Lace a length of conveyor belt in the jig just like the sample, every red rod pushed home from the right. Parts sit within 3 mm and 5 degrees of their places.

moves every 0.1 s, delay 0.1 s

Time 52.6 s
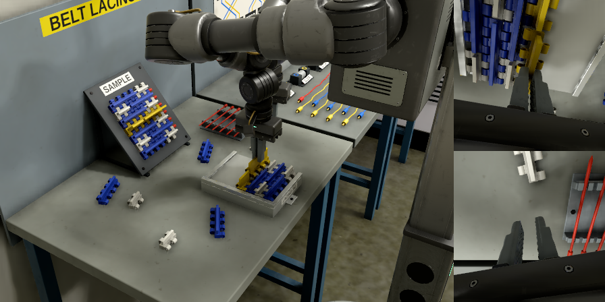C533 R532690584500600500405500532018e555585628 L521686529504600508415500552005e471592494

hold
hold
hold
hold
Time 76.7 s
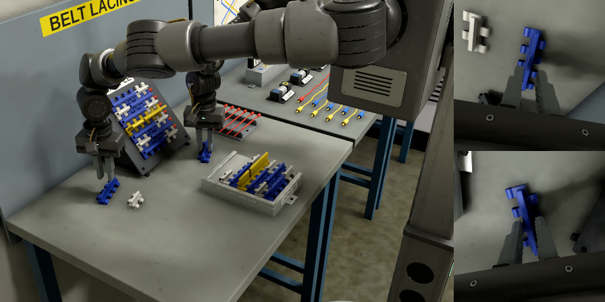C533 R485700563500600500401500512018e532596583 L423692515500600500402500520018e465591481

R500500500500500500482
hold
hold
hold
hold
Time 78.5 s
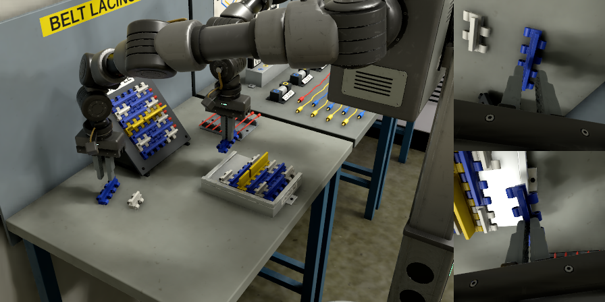C533 R505680542500600500410499544005e532587589 L423692515500600500402500520018e465591481

R516514483499508499500
R510517490500504499500
R505517495500502500500
R502514498
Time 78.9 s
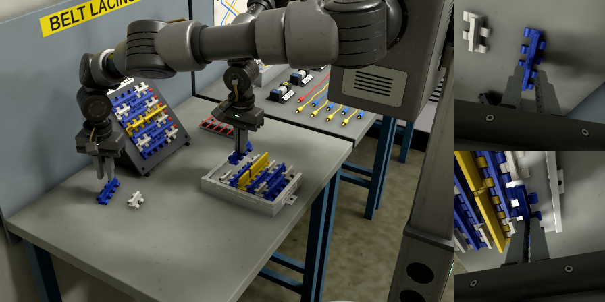C533 R511686536501600500415500552005e532593586 L423692515500600500402500520018e465591481

R500509500
hold
hold
hold
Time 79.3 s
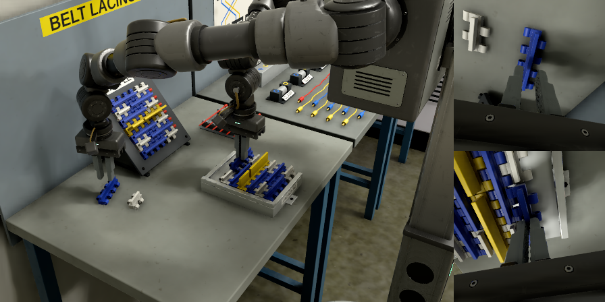C533 R511689536500600500415500553005e532594586 L423692515500600500402500520018e465591481

hold
R501501501
R501503501
R501505500
R500506500
R500507499
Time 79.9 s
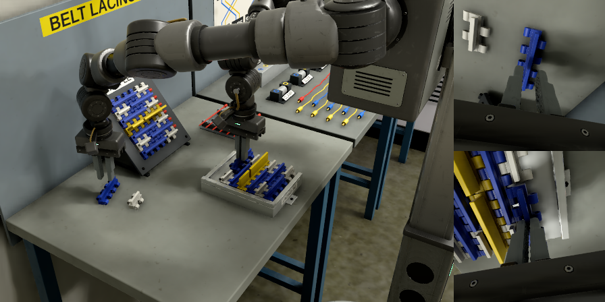C533 R511690536500600500415500553005e533595586 L423692515500600500402500520018e465591481

R501506499
hold
hold
hold
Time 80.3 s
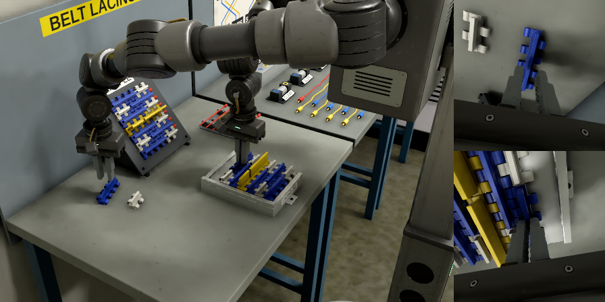C533 R511692535500600500415500553005e533597585 L423692515500600500402500520018e465591481

R500500500 L500508500
L500516499500499500500
L501522499
L500520500
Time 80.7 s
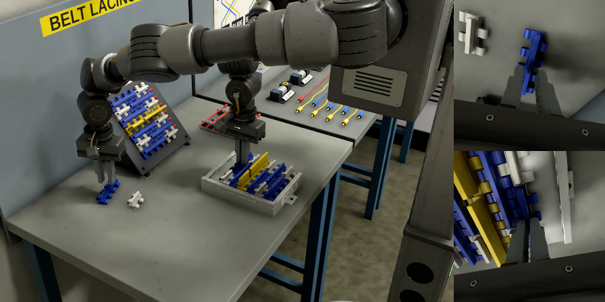C533 R511692535500600500415500553005e533597585 L423698515500600500402500519018e467595484

L500513501501500501500
hold
hold
L500500499500500500500
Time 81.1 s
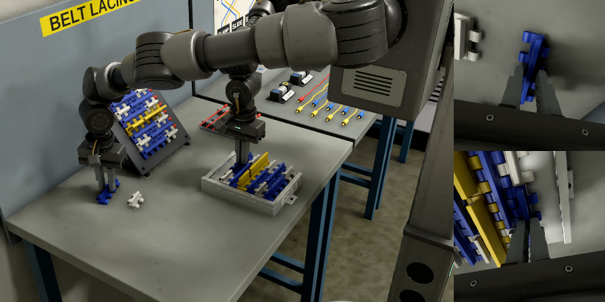C533 R511692535500600500415500553005e533597585 L423700515500600500402499519018e468598484

hold
hold
hold
R501500500500500500513 L501499500500500500482
hold
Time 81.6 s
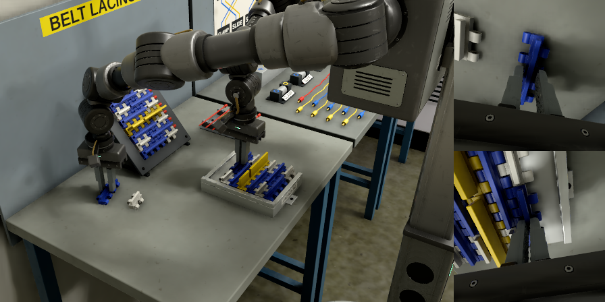C533 R511692535500600500415500553005e533597585 L423700515500600500402500519018e468598485

L500499500
hold
hold
hold
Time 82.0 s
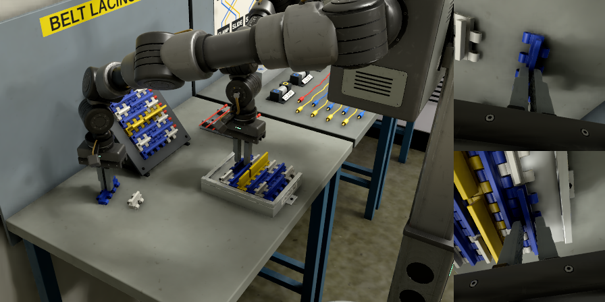C533 R511692535500600500415500553018e533597585 L423700515500600500402500519005e468598485

R500495500 L500495500
R500486501 L500486500
R501479506 L505477501
R503477515 L514473502500502500500
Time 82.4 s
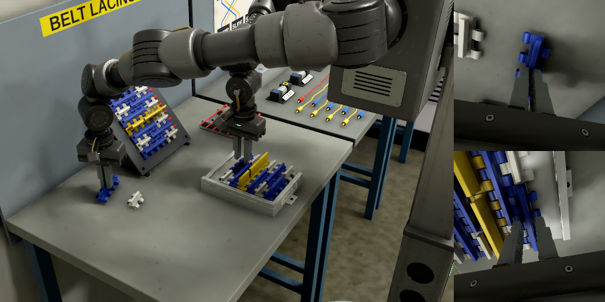C533 R511688536500600500415500553018e532594587 L423696515500600500402500519005e466594482

R506478527 L527472504500504500500
R509479539e507472535 L539471506500505499500e487469473
R512486551e513474543 L551476508500507499500
R514495563e521480551 L563485510500508499500
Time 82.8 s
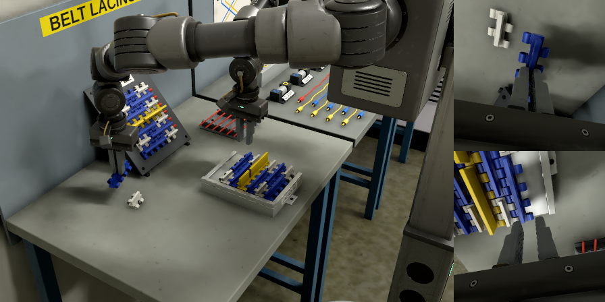C533 R514680550499600500415499553018e535584600 L436685517499600501403499525005e461583471

R517504570e530494556 L572495511500510499500
R516507573e536500556 L576499512499510499500
R517508572e541504554 L576500512499510499500
R517508572 L576500512500510499500
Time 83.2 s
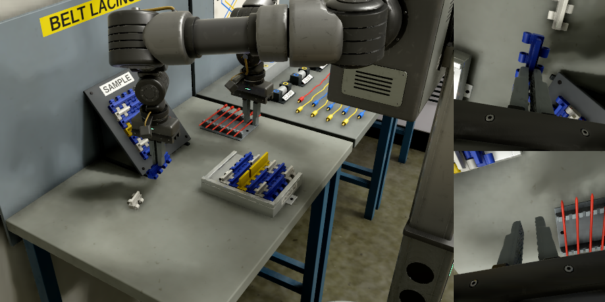C533 R520682576500600500415500553018e548583621 L464684522500600500407500538005e461582471

R516508570 L573502510500510499500
R514510565 L567505509500509499500
R512511555 L555508508500508500500
R510512546 L544509507500506500500
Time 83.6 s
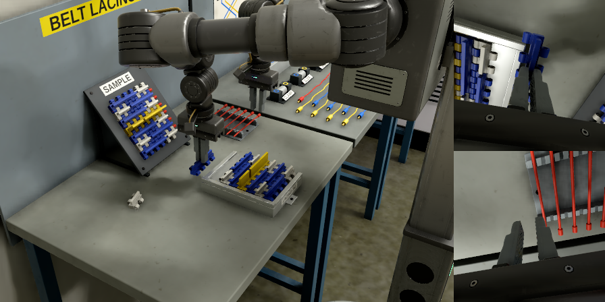C533 R525686602500600500415500553018e563584636 L490685526500600500413500549005e464586480

R507510533 L530509505500504500500
R505509522 L519509502500502499500
R503506511 L510507500500501499500e503504506
hold
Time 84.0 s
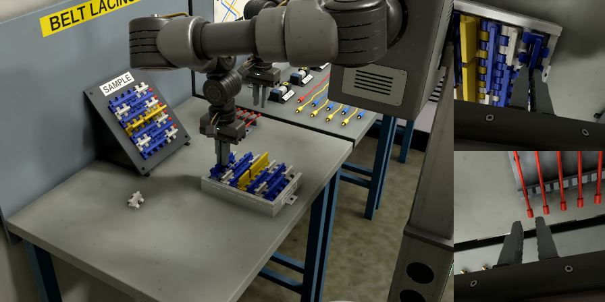C533 R527690612500600500415500552018e569585640 L499689528500600500415500552005e466590485

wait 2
R500500500
hold
L500500501500501500500
L499502501
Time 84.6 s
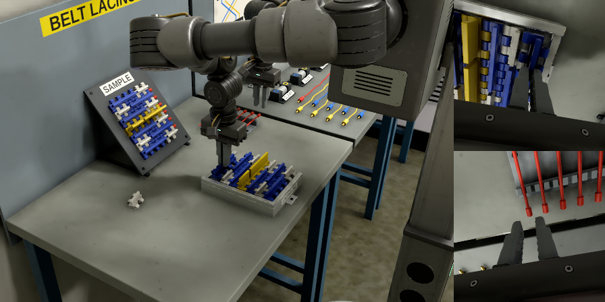C533 R527690612500600500415500553018e569585640 L499689528501600500415500552005e466590485

L500504500
L500505500
L500506500
L500507500
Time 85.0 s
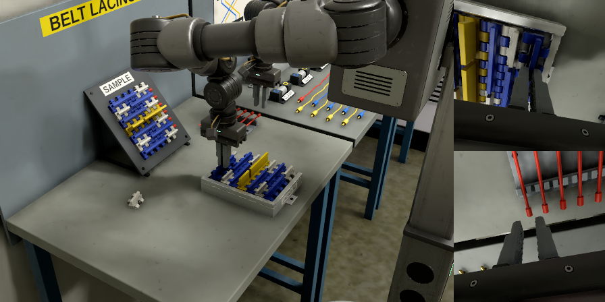C533 R527690612500600500415500553018e569585640 L499691528501600500415500553005e467591485

L501506499
L500507499
L500506499
hold
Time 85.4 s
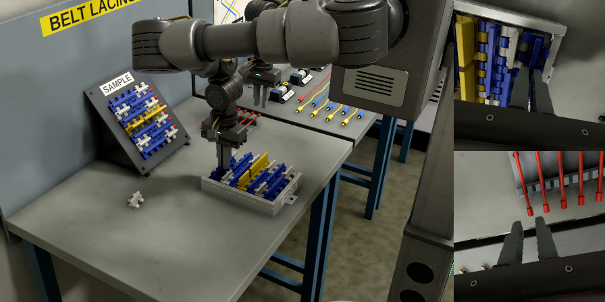C533 R528690612500600500415500553018e569585640 L499691528500600501415499553005e467592485

hold
L500499500500500500500
L500494500
L500493501
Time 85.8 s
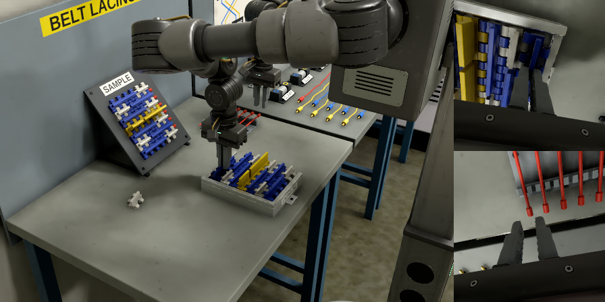C533 R527690612500600500415500553018e569585640 L499691528500600501415499553005e467591485

L500495500
hold
hold
hold
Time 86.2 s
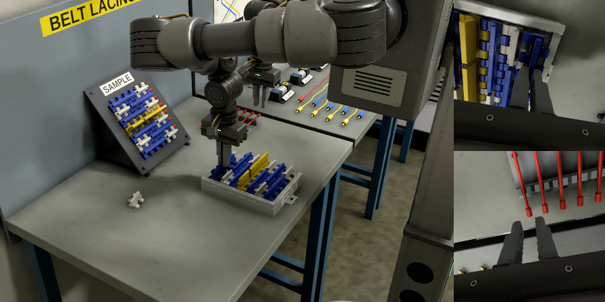C533 R527690612500600500415500553018e569585640 L499689528500600501415499553005e466590485

L500501500499500500500
L500502500
L500504500499500500500
L500505500
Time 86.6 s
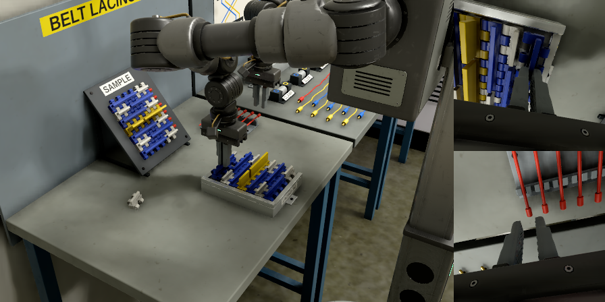C533 R527690612500600500415500553018e569585640 L499690528500600500415500553005e467591486

L500507499
L500507499
L500507499
L500508499
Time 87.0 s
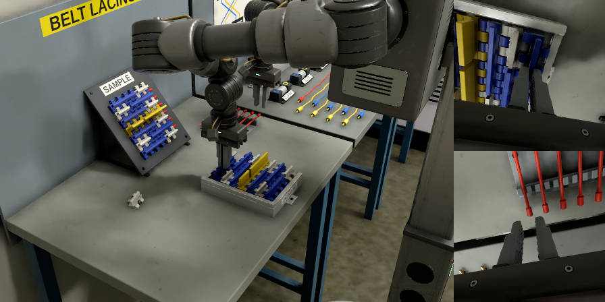C533 R528690612500600500415500553018e569585640 L499691528499600501415499553005e467592486

hold
hold
hold
L500499500
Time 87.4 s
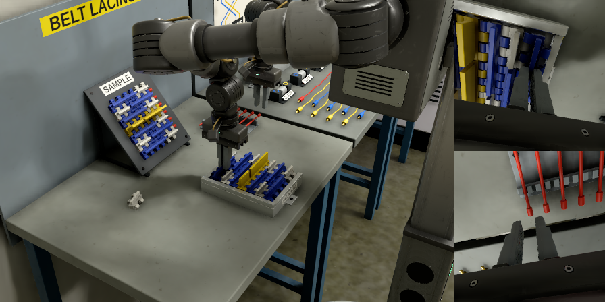C533 R528690612500600500415500553018e569585640 L499691528499600501415499553005e467592486

L500493500500500500500
L500492500
hold
hold
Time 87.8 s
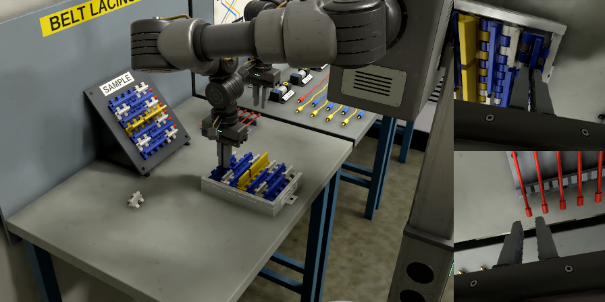C533 R527690612500600500415500553018e569585640 L499689528499600501415499553005e467591486

L501499500
hold
L500501501
L499502501499500499500
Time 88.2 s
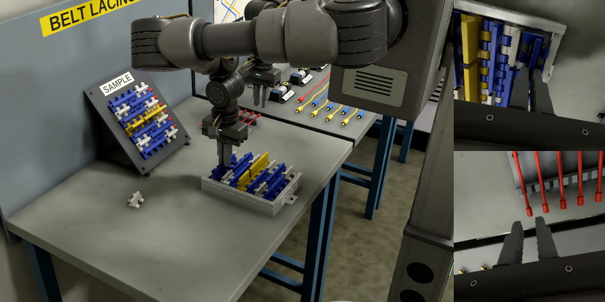C533 R527690612500600500415500553018e569585640 L499689528499600501415499553005e467591486

L500503501
L500504500
L500506499
L500509499
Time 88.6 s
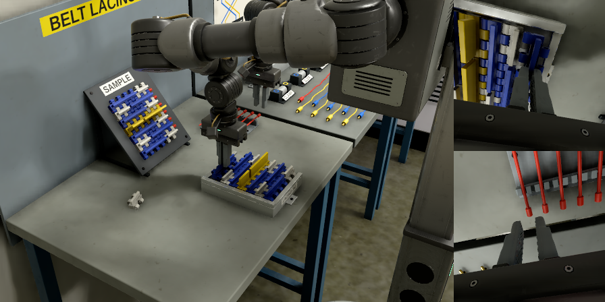C533 R527690612500600500415500553018e569585640 L499690528500600500415500553005e467591486

L500511498
hold
L501512498
hold
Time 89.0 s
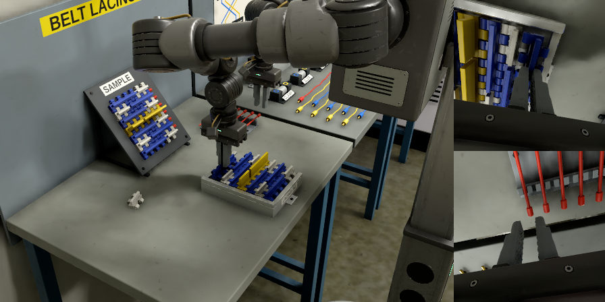C533 R528690612500600500415500553018e569585640 L499690528500600500415500553005e467591486

hold
L501504499
L501499500e500497502
L500497500e500496502
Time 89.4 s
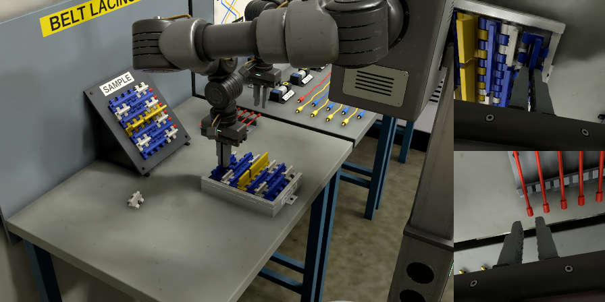C533 R528690612500600500415500553018e569585640 L499690528500600500415500553005e467591486

Le500495502
hold
hold
R500500500
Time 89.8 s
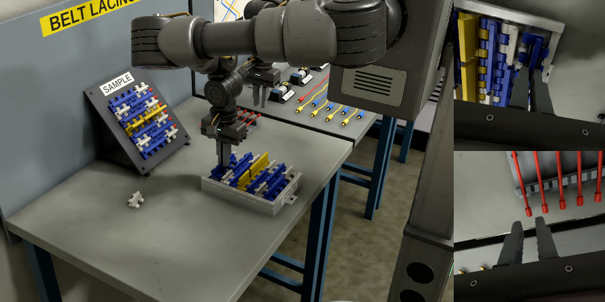C533 R527690612500600500415500553018e569585640 L499689528500600500415500553005e467590487

hold
L500501499
L500502498
hold
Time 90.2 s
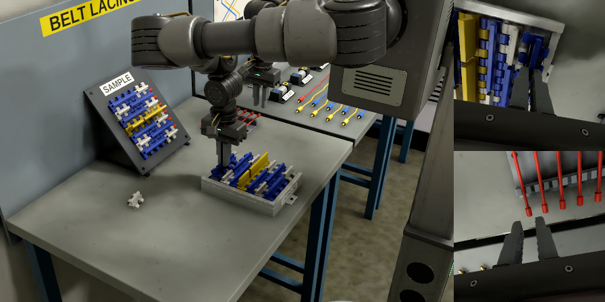C533 R527690612500600500415500553018e569585640 L499689528500600500415500553005e467590486

L500501499
L500503500
L500506500
L500508500
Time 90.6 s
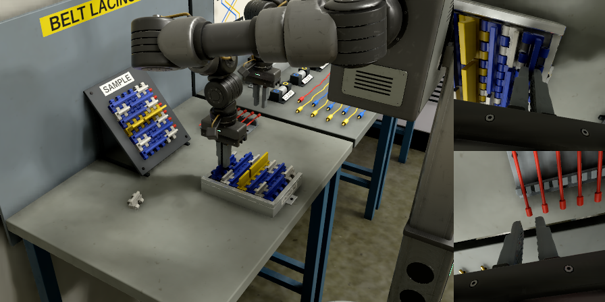C533 R527690612500600500415500553018e569585640 L499690528500600500415500553005e467591486

L501507500
hold
L500506500
L499502500
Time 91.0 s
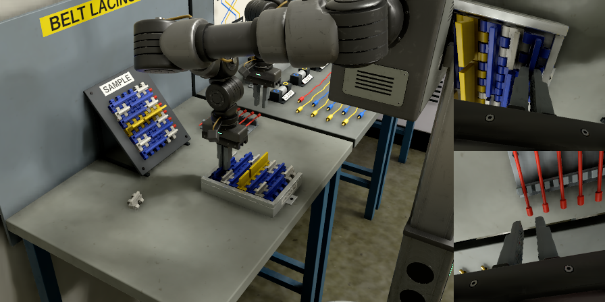C533 R528690612500600500415500553018e569585640 L499692528500600500415500553005e467592486

hold
hold
L500501499499500501513
hold
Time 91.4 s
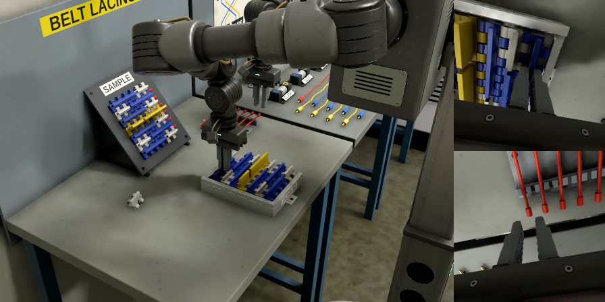C533 R527690612500600500415500553018e569585640 L499692528500600500415500553005e467593486

hold
hold
L500498500
L499491500
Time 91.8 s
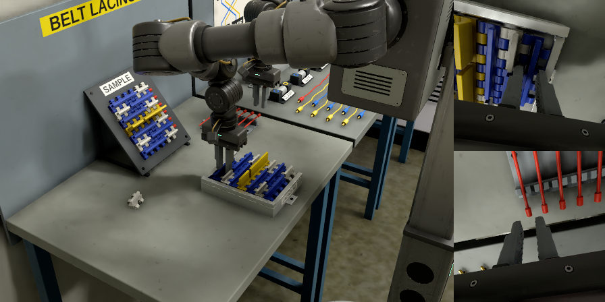C533 R527690612500600500415500553018e569585640 L499693528500600499415500553018e467593486

L497483499
L490478496500499500500
L481478492500497500500
L468479487500495500500
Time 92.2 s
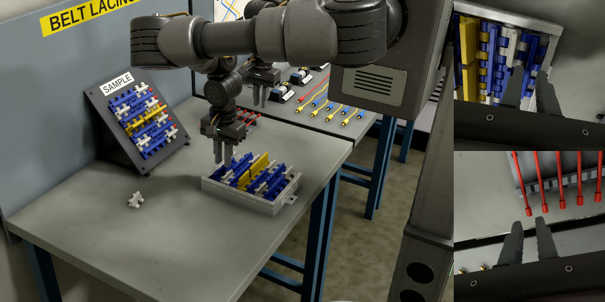C533 R527690612500600500415500553018e569585640 L497687527500600500415500552018e465587483

L458483483500494500500
L445492479500493500500e487485461
L438502476500492500500e490492461
L432508474500491500500e492495461
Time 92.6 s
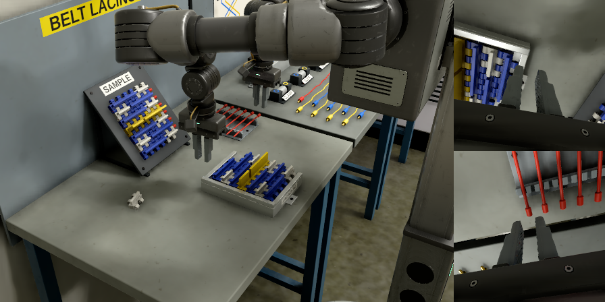C533 R527690612500600500415500553018e569585640 L479681520500600500411500545018e460582469

L433510473500490500500
L437513475500491500500
L445514479500492500500
L458515483500494501500
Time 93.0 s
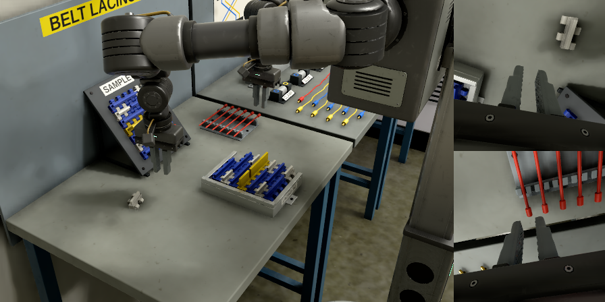C533 R527690612500600500415500553018e569585640 L455686510501600500406501534018e459583459

L468513487500496501500
L480511492501498501500
L489510496
L496507498500499500500
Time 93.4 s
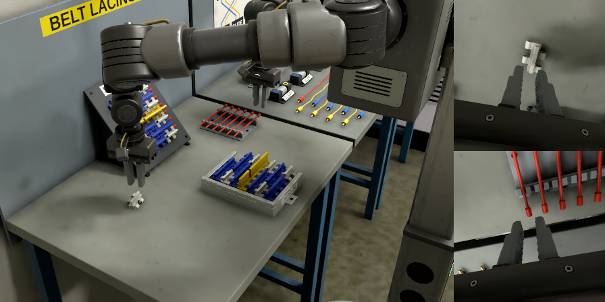C533 R527690612500600500415500553018e569585640 L443691505500600500404500529018e459586458

hold
hold
hold
hold
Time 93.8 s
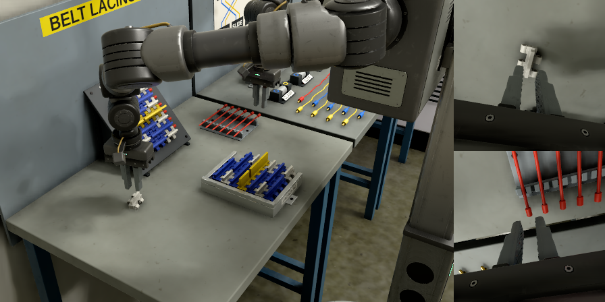C533 R527690612500600500415500553018e569585640 L443692505500600500404500528018e460586459

L500507500
L500515499500500501500
L501521499
L500520499
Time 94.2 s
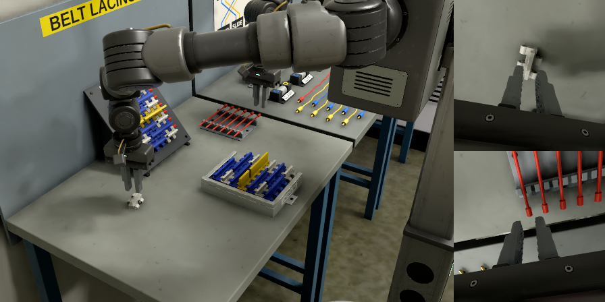C533 R527690612500600500415500553018e569585640 L443695505500600500404500528018e460590459

L500513499
hold
hold
hold
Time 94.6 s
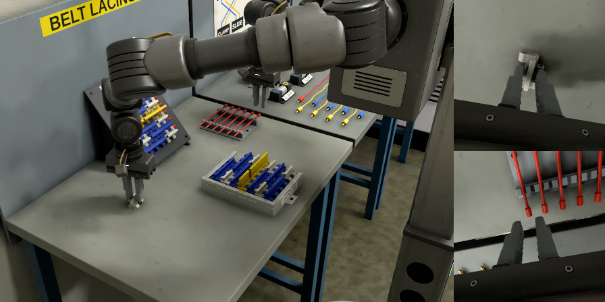C533 R527690612500600500415500553018e569585640 L443700505500600500404500528018e461592460

hold
L500500500500500500482
hold
hold
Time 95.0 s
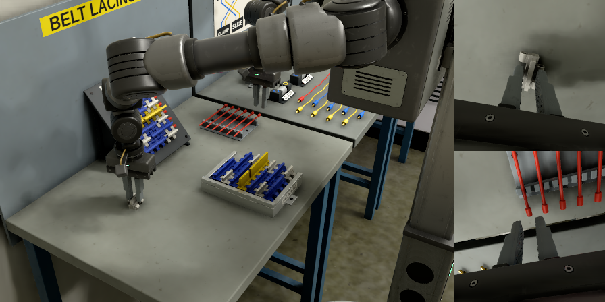C533 R527690612500600500415500553018e569585640 L443700505499600500404500528006e461592460

hold
L500498500
L500491500e498491500
L501482501
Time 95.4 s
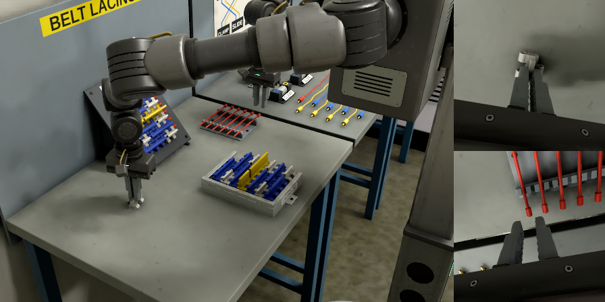C533 R527690612500600500415500553018e569585640 L443699505500600500404500528005e461591460

L506475504500501500500
L515473508500502500500
L525471514500503500500
L533472519500504500500
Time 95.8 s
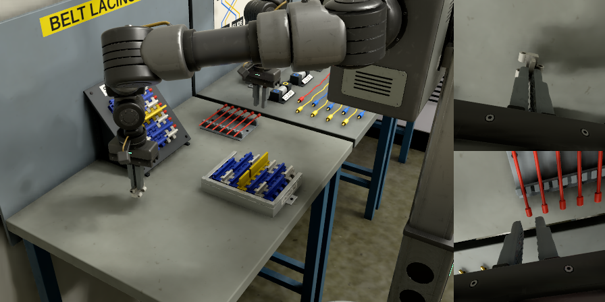C533 R527690612500600500415500553018e569585640 L447689507499600500405499530005e459584459

L544480526500505499500
L553488531500506499500e503496528
L559495534499507499500e506501537
L560497535499507500500e508502540
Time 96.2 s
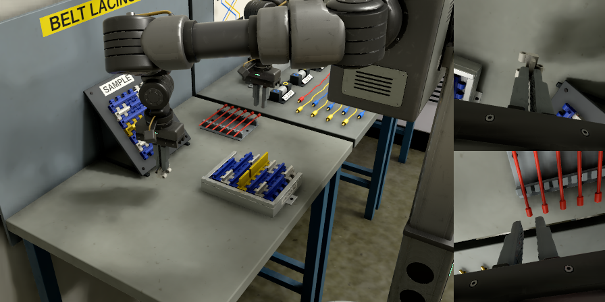C533 R527690612500600500415500553018e569585640 L466683519499600500407499538005e460582467

L561498535500506500500e511505544
L561498535500506500500
L560498534500507499500
L558500533500507499500
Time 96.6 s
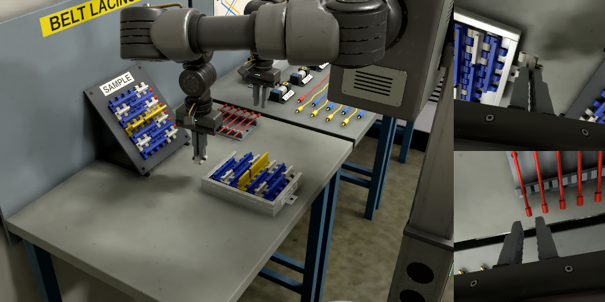C533 R527690612500600500415500553018e569585640 L489682532499600500411500545005e465584485

L551504529500506499500
L544508525500505500500
L532511519500504500500e519509530
L523511513
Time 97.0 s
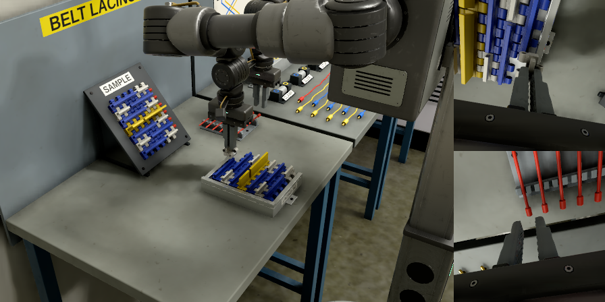C533 R527690612500600500415500553018e569585640 L506685542500600500414500552005e473588500

L512511507
L505510502
L500507500
hold
